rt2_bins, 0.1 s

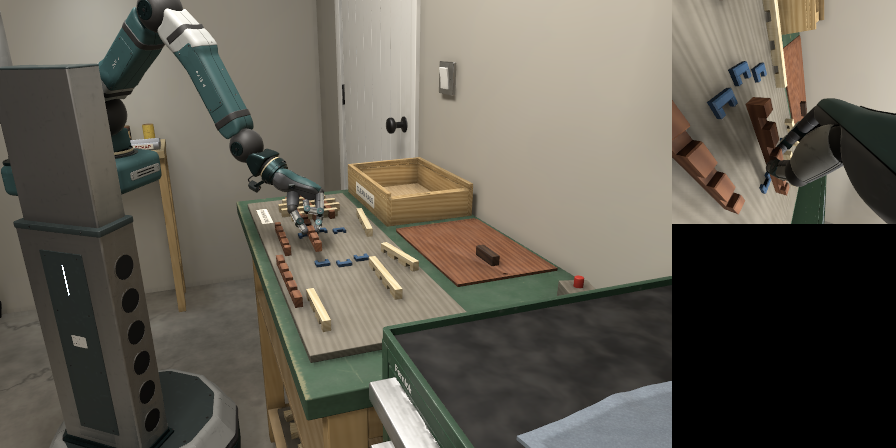R -35 -609 64, -53 -36 -76, 54 -84 2, 3, tips 15 33 124, 16 57 125, 6 45 63. Base. Camera -1049 -1059 465, 88 34 -34, 35 -94 -4

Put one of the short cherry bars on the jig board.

0 127 128 124 126 131 130 254 128 128 128 128 128 128 128 128 128 128 128 128
